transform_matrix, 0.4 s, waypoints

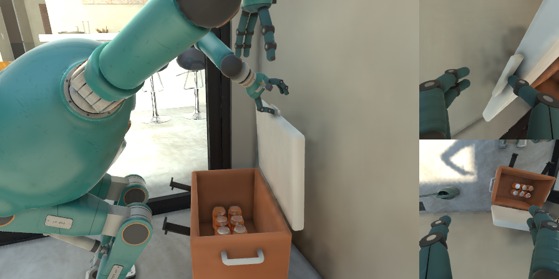R 476 -266 909, 0 0 -100, 0 100 0, 126, tips 0 -75 146, 12 74 147, -12 74 147. L 696 -10 723, 81 11 -58, -58 -7 -81, 64, tips 0 41 145, 12 -40 147, -12 -40 147. Camera 185 -856 940, 27 90 -35, 96 -29 -3
right matrix: -1.000 0.000 0.002 0.476 0.000 1.000 -0.001 -0.266 -0.002 -0.001 -1.000 0.909; gripper: 0.126; thumb: 0.000 -0.075 0.146; index: 0.012 0.074 0.147; middle: -0.012 0.074 0.147
left matrix: 0.129 -0.578 0.806 0.696 -0.992 -0.067 0.111 -0.010 -0.011 -0.813 -0.582 0.723; gripper: 0.064; thumb: 0.000 0.041 0.145; index: 0.012 -0.040 0.147; middle: -0.012 -0.040 0.147

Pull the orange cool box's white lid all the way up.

right matrix: -1.000 0.000 0.001 0.476 0.000 1.000 0.000 -0.266 -0.001 0.000 -1.000 0.909
left matrix: 0.114 -0.572 0.812 0.749 -0.993 -0.061 0.096 -0.024 -0.006 -0.818 -0.575 0.724; thumb: 0.000 0.041 0.146; index: 0.012 -0.041 0.147; middle: -0.012 -0.041 0.147
